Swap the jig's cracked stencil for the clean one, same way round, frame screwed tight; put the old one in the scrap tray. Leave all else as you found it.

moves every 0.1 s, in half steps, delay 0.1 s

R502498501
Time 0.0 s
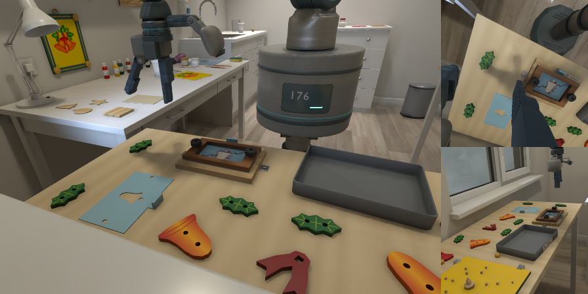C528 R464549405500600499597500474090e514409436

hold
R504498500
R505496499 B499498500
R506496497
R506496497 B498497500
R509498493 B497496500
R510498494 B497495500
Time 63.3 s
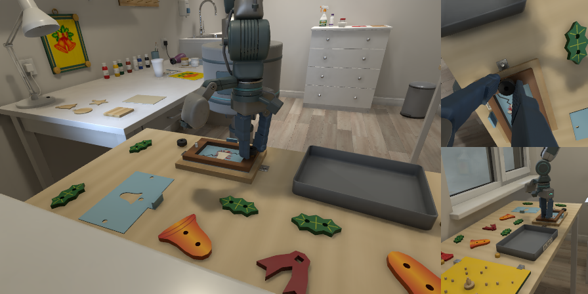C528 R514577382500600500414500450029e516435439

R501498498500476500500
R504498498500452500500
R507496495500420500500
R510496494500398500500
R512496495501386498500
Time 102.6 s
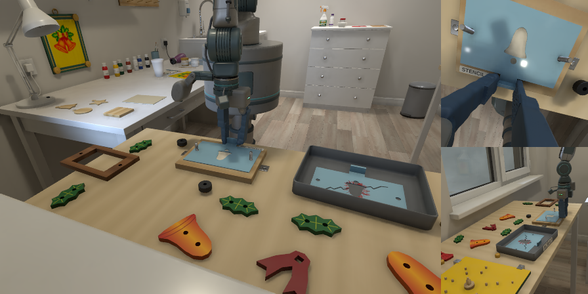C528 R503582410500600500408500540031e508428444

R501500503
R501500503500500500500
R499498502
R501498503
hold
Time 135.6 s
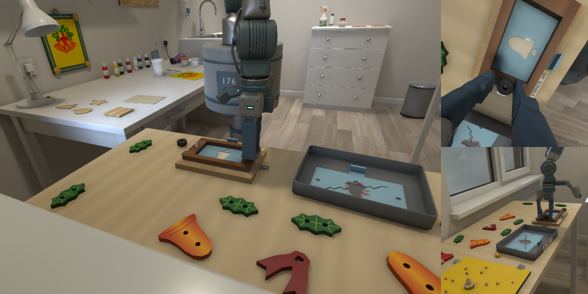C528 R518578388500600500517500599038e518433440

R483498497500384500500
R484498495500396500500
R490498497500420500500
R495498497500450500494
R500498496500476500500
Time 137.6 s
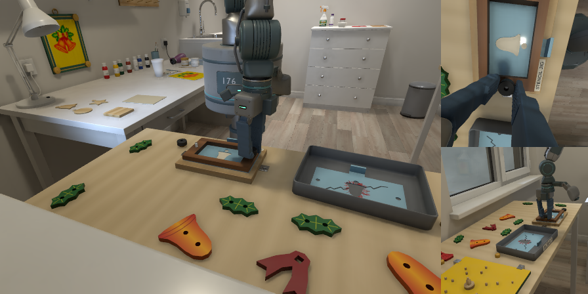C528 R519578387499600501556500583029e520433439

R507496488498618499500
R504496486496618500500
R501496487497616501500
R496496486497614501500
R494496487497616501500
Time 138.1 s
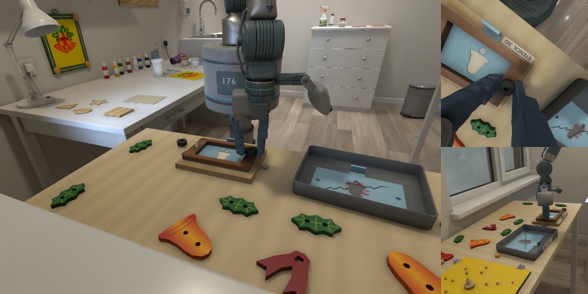C528 R521578384500600501598500481029e520435438

R491496488496616502500
R489496491498616503500
R486496492499616502500
R486496496499616502500
R484496500499616502500
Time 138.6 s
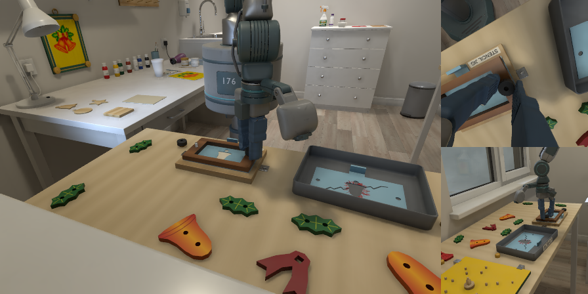C528 R519578381501600501531500405029e519437438

R485496503498616503500
R485496505501616503500
R486496508501616503500
R489498510501604503500
R492496509499580502500
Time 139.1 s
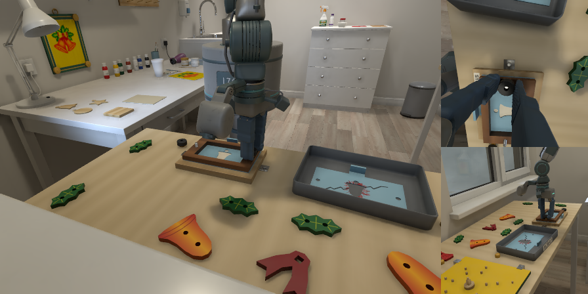C528 R515578381501600500433500425029e517436438

R495496509500550500500
R497496505500524500500
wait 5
R498496503
hold
hold
R498496503500498500510
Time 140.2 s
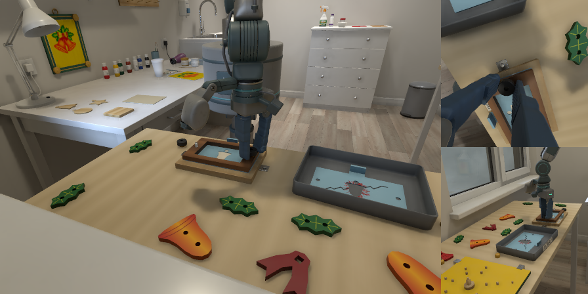C528 R514578382500600500414500450029e516436438

R498496503500498500509
hold
hold
R500498500500488500500
R499498495500466500500
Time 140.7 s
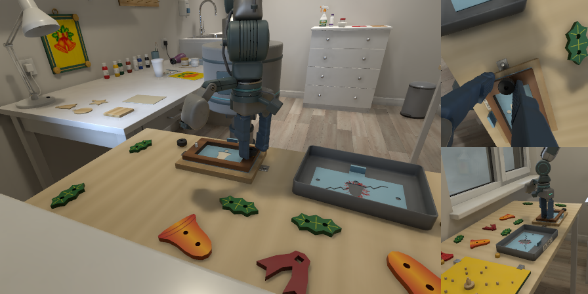C528 R514578382500600500414500449038e516435438

R502498492500436500500
R508498491500408500500
R513496494500390500500
R516496496500384500500
R516498500501384498500
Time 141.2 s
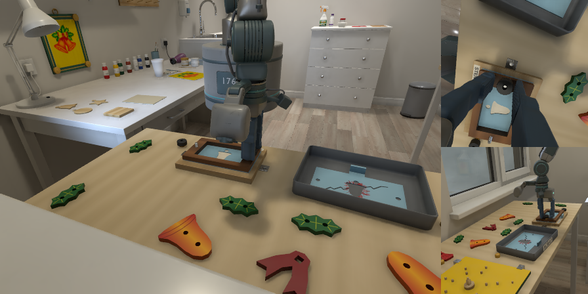C528 R516578380500600500471500404038e517437438

R515498502501384498500
R515498506501384498500
R515496511499384497500
R512498514499384497500
R510496515501384498500
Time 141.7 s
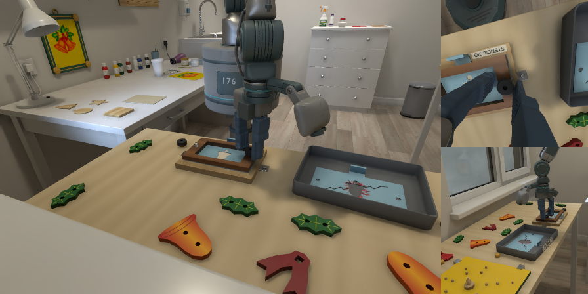C528 R520578381500600500569500427038e520436438

R507498516500384500500
R503498518500384500500
R500496521501384498500
R496496519503384499500
R493498517501384498500
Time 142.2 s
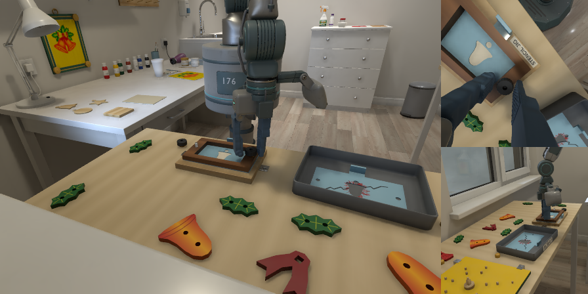C528 R522578385500600500597500524038e521434439

R490498517501384498500
R486496515500384500500
R484496511500384500500
R483498509502384501500
R484498504502384501500
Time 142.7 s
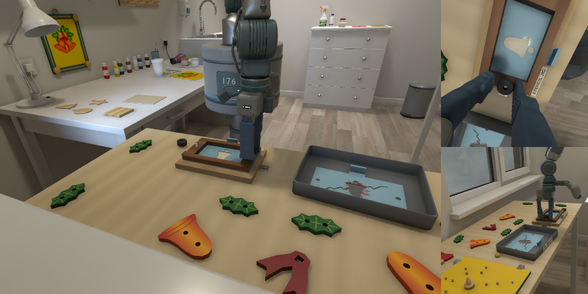C528 R519578388500600499537500593038e519433440

R483498502500384500500
R483496497500384500500
R484498495500396500500
R489498496500418500500
R495498497500448500494
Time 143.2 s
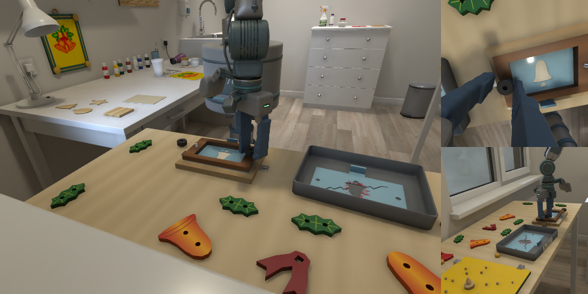C528 R514578387500600500434500575038e516433440

R500496496500478500500
R504496498500496500462
R502498501
hold
hold
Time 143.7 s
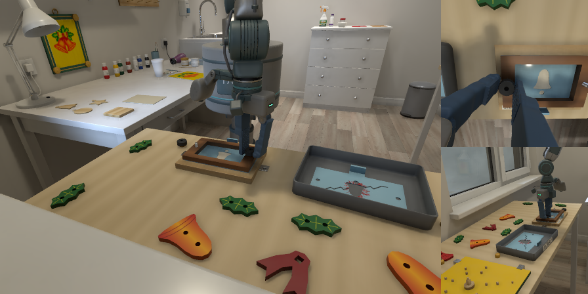C528 R515578386500600500423500564028e516434439

R500498504500512500500
R503498506500536500500
R507498509499566502500
R511498509499596502500
R514498508500614500500
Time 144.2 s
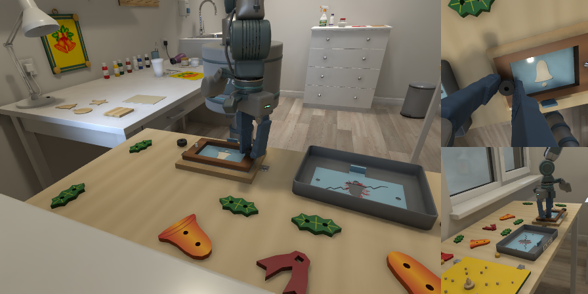C528 R515578387499600500449500586028e517433440

R516498505498620499500
R515498502498620499500
R515498497498620499500
R513498494498620499500
R512498491498618499500
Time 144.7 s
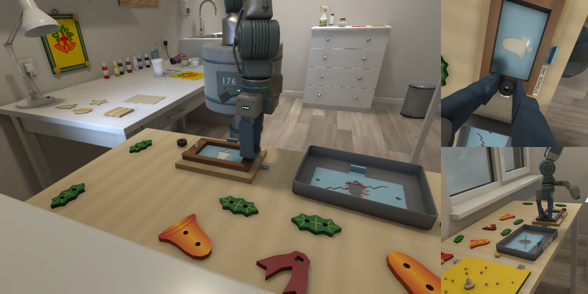C528 R519578387499600501552500585028e519433440

R509498489497618498500
R505498487496620500500
R502498485497620501500
R499498486496620502500
R496498486496606502500
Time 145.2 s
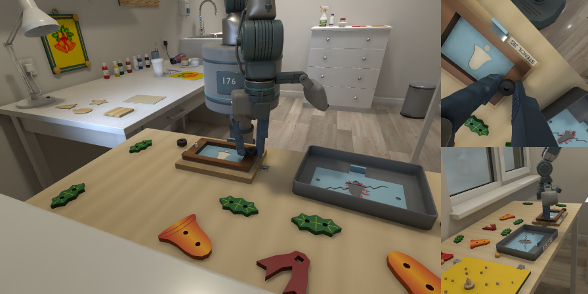C528 R521578384501600501600499494028e520435439

R494498490498584503500
R495498493499562502500
R494498494499548502500
R496498495498540503500
R495498497498538503500
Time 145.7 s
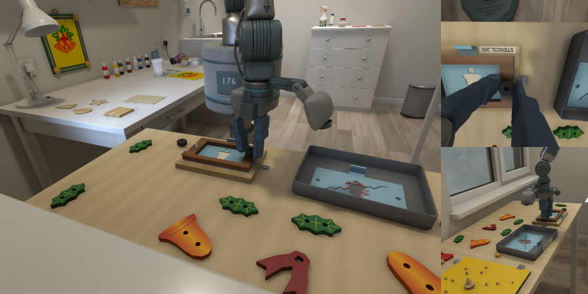C528 R520578382501600501575500434028e519436438

R495498497499538502500
R495498497499540502500
R493498496499538502500
R492498498499538502500
R492498498499538502500
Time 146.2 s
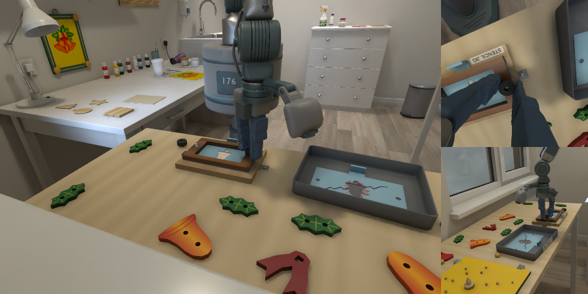C528 R519578381501600500550500413028e519436438

R494498499501540503500
R494498499501540503500
R493498500499540502500
R493498500500534500500
R501498503500492500500
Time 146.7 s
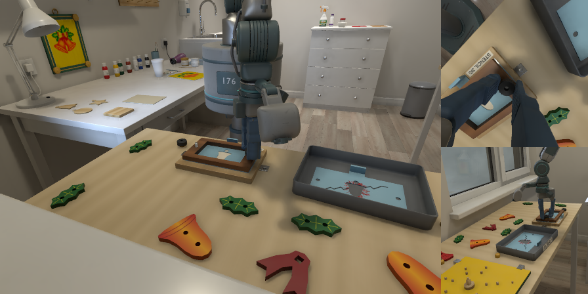C528 R518578381500600500514500401028e519437438

hold
hold
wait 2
R501498503500496500511
hold
hold
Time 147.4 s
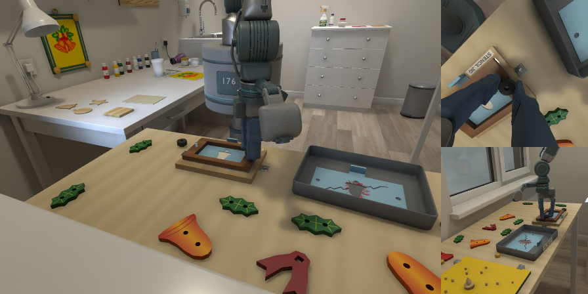C528 R518578381500600500519500402028e519436438

hold
R499494502
R500486500
R496474502500498500500
R484462511501488498500
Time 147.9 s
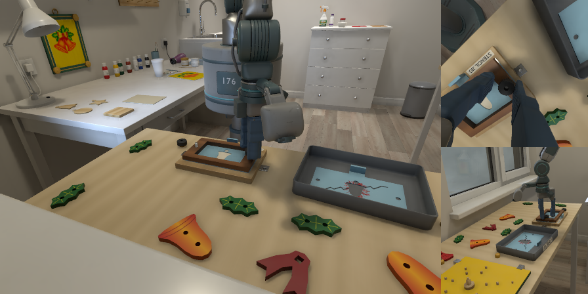C528 R518578380500600500521500402039e519436438

R464458525503474499500
R437468551503458499500
R423484564501446498500
R417498567503440499500
R417500567503440499500
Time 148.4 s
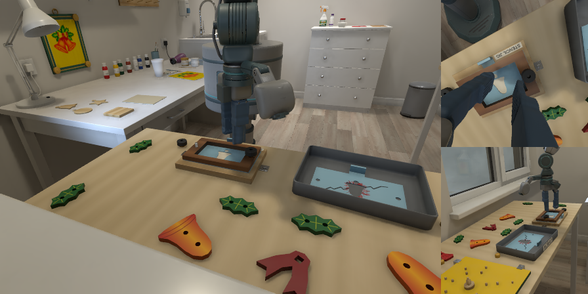C528 R507570389500600501547500412039e512428443

R418498565501440498500
R417498567500442500500
R417498567500442500500
R420502565500446500500
R434516554501454498500
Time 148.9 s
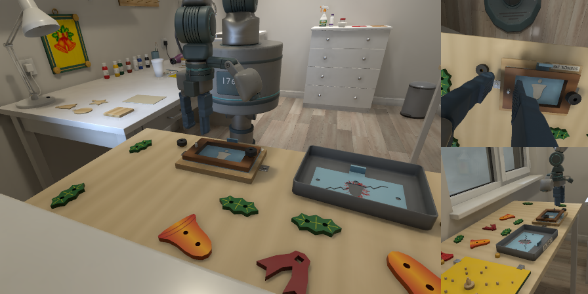C528 R485570405500600501586500449039e497423450

R451530541503466499500
R473534522501480503500
R492526509498492503500
R501512503
hold
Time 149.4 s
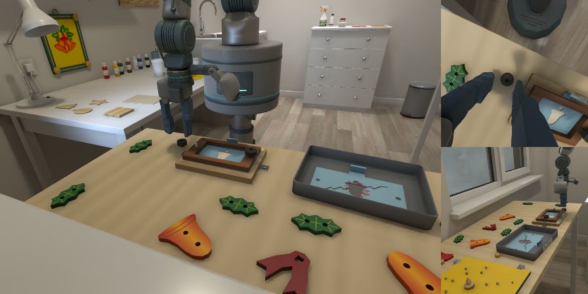C528 R474577413500600500596500473039e489426450

hold
hold
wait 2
R504498500
hold
hold
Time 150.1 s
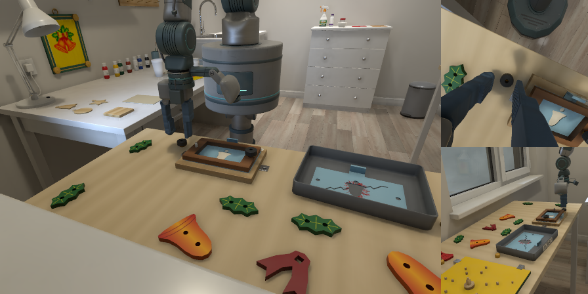C528 R474578413500600500596500473039e489426450

hold
R499508502
R499520502
R499528502
R501528503
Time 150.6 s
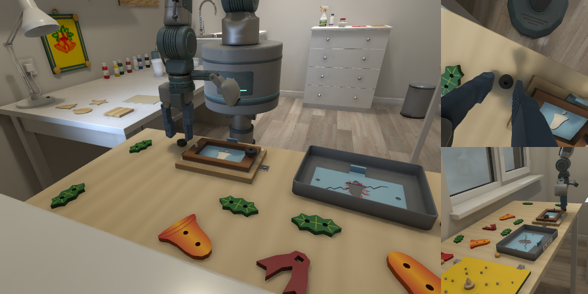C528 R474581413500600500596500473039e488428449

R498524503
R498516503
R498508503
hold
hold
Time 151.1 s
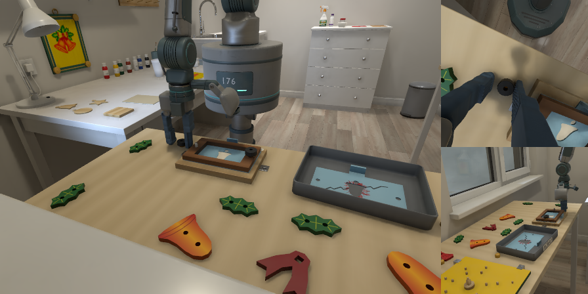C528 R473586414500600500596500473039e487433447

R502498501500500500486
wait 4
R502496501500500500496
hold
hold
hold
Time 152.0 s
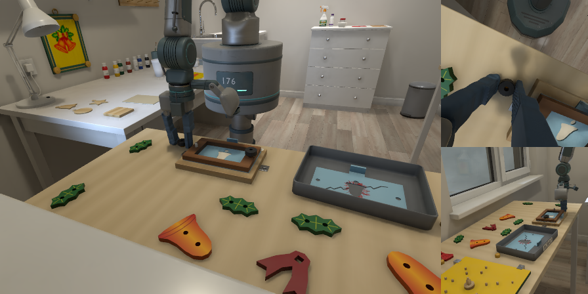C528 R473586414500600501596500473028e487433447

R501484503
R501466503
R502438501498492499500
R504420498500480500500
R507436495500450500500
R511468490500424500500
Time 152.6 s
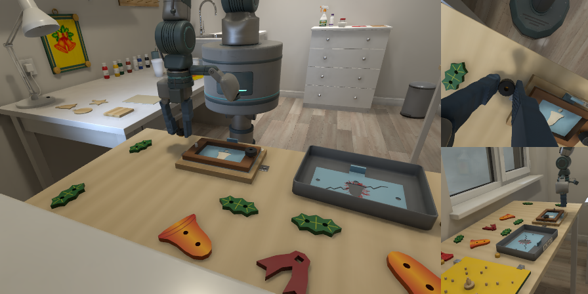C528 R473575413500600500598500479028e489424452

R513490486501408498500
R514496485503406499500
R516498489500406500500
R516498489500408500500
R514496488500408500500
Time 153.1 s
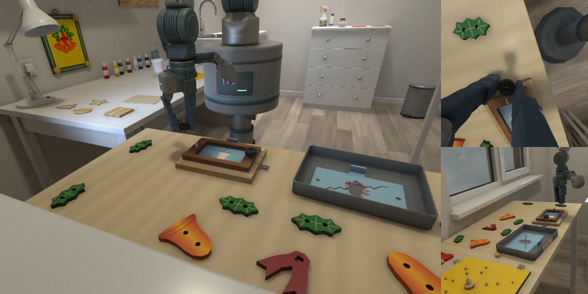C528 R477571410500600500584500554028e492422452

R513498486500406500500
R512498488500406500500
R513498489500406500500
R515498490500406500500
R516498489500408500500
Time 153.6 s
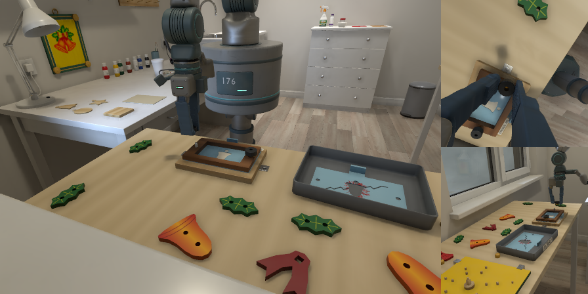C528 R480571406500600500515500599028e494423451

R513498489500412500500
R511500490500422500500
R507508495498446499500
R504514498498470499500
R503510499
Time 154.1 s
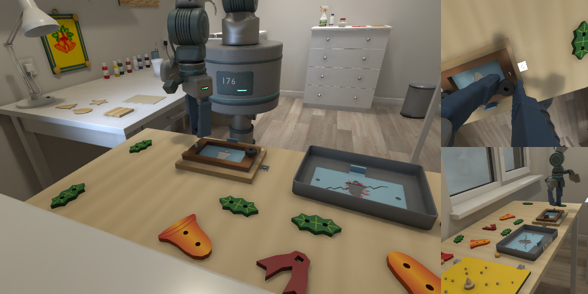C528 R483572404500600500446500584028e496424449

R502502501500496500500
hold
hold
hold
R496498500
R492500498
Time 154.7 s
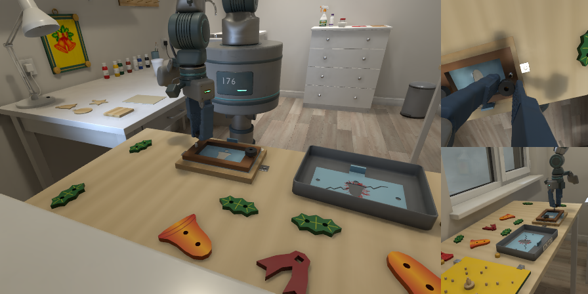C528 R483573403500600500441500581028e496425448

R491500495
R491500495
R490500497
R492502498
R494504499
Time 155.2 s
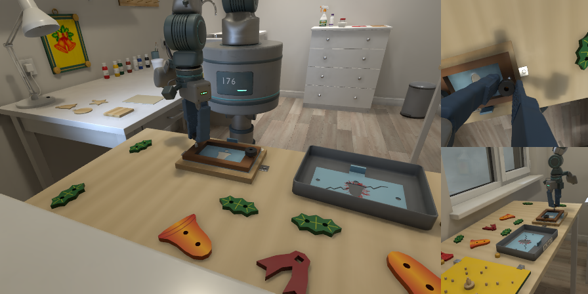C528 R481574402500600500441500581028e495427448

R495504497
R497506498
R500508500
R501510503
R501508503
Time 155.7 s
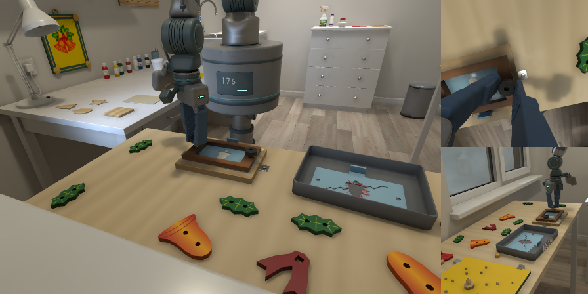C528 R480576401500600500441500581028e494428447

hold
hold
R503498502500522500500
R507498504500550500500
R511498504499582502500
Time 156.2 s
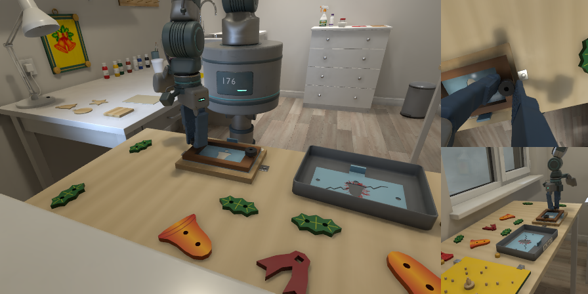C528 R480577402500600500446500584028e494429446

R514498504500602500500
R515498502500614500500
R515498497498616499500
R515498495498616499500
R514498492498616499500
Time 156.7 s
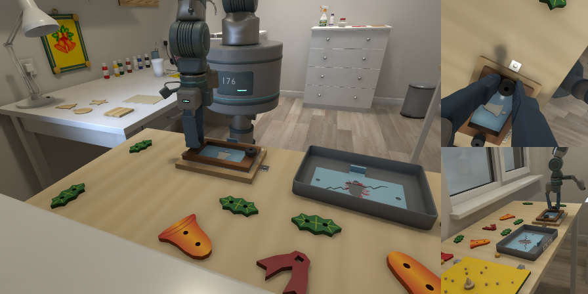C528 R483578402499600500532500595028e496429446

R511498490498616499500
R509498489498616499500
R505498487497616501500
R502498485497616501500
R499498486497616501500
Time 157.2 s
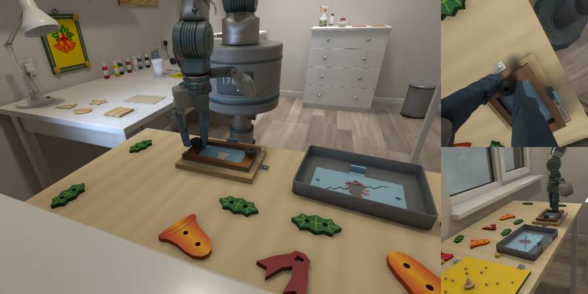C528 R486578400500600501596500529028e498430445

R496498486497616501500
R493498489497616501500
R490498489498616503500
R488498493498616503500
R487498495498616503500
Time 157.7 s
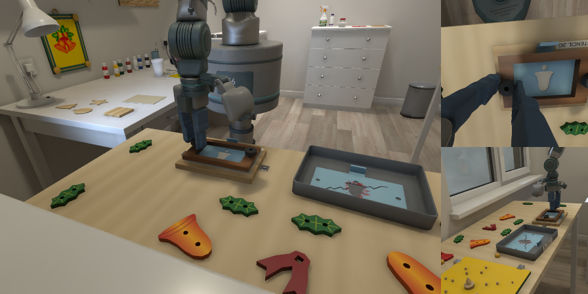C528 R485578396501600501565500424028e497431444

R485498498499616502500
R486498501499616502500
R485498505499616502500
R486498508501616503500
R488498509501616503500
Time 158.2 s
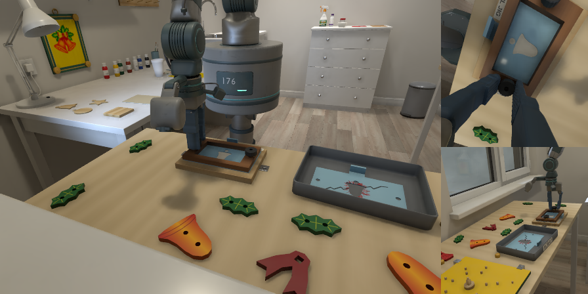C528 R481578395501600500465500406028e495432444

R490498513501612503500
R493498512501592503500
R497498510501568503500
R499498506501536503500
hold
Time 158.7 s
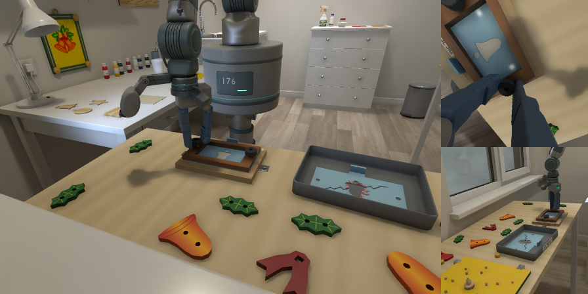C528 R479578397500600500405500467028e493431445

hold
R501498503500500500500
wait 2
R499498502500500500510
R499496502500496500500
R499496497500476500500
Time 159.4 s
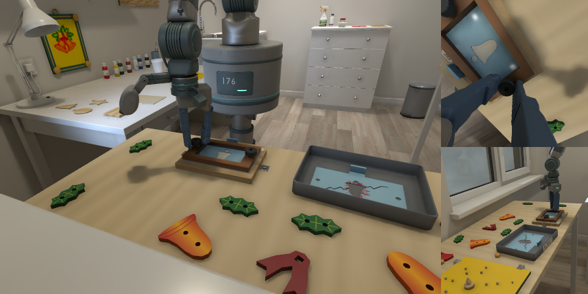C528 R479578397500600500404500473028e493431445

R500496493500452500500
R503498490500420500500
R509498489500398500500
R513498489500386500500
R516496493500384500500
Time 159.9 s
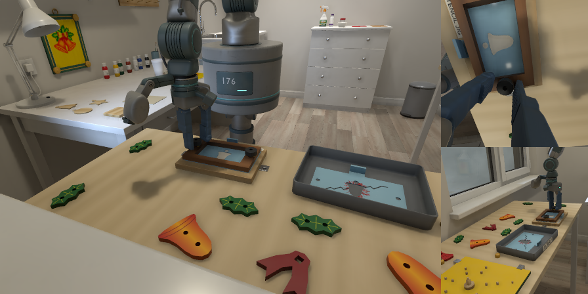C528 R479578395500600500431500428038e494432444

R517496498499384497500
R518496501499384497500
R517498503501384498500
R518498506500384500500
R516498509499384497500
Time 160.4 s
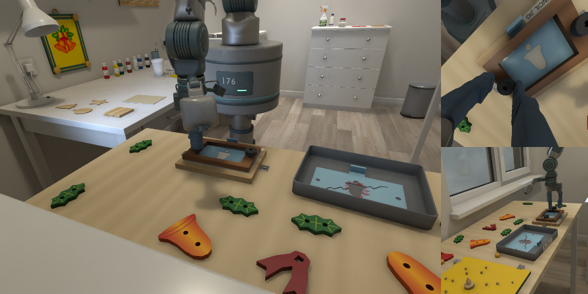C528 R483577395500600500529500404038e497432444

R514498513499384497500
R509498517501384498500
R508498518500384500500
R503498518500384500500
R501498519501384498500
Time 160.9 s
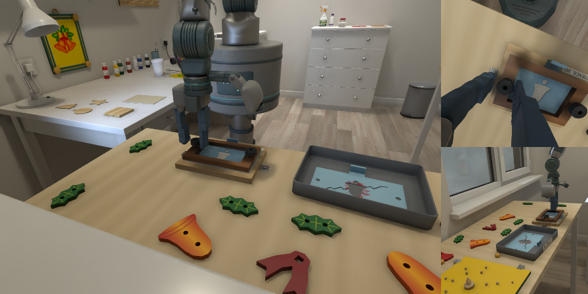C528 R486578398500600500597500478038e498430444

R496496519501384498500
R494496518501384498500
R491498516500384500500
R487498514500384500500
R485498510500384500500
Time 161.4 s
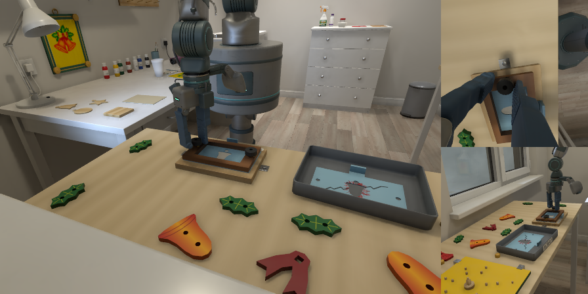C528 R485577402500600500568500574038e497429446

R484498507502384501500
R485498503502384501500
R484498500500388500500
R487498499500406500500
R490498497500432500493
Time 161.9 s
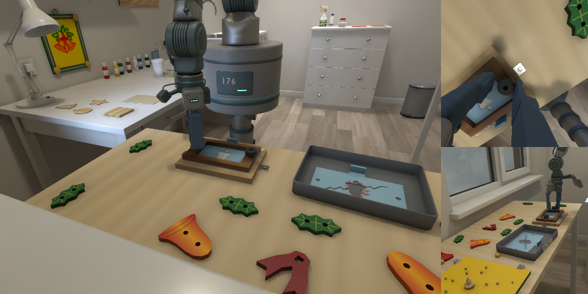C528 R481578403500600500470500595038e494429446

R498496496500464500500
R502496497499488502486
hold
hold
hold
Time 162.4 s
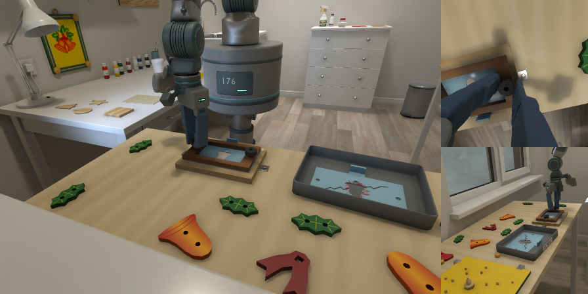C528 R480578401500600500441500581029e494429446

R503498502500504500500
R505498503500524500500
R507498504498548499500
R511498504498580499500
R514498504500604500500
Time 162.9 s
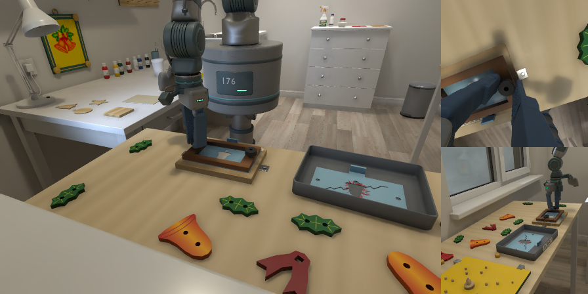C528 R480578402500600500456500590029e494429446

R516498500500614500500
R517498498498616499500
R515498495498616499500
R514498492498616499500
R512498488498616499500
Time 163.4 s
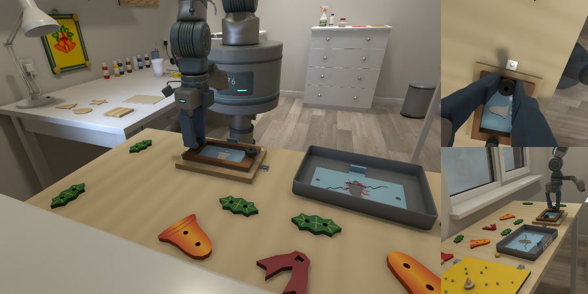C528 R484578402499600500552500586029e496429445

R510498487498616499500
R506498485497616501500
R502498485497616501500
R499498486497616501500
R496498486497616501500
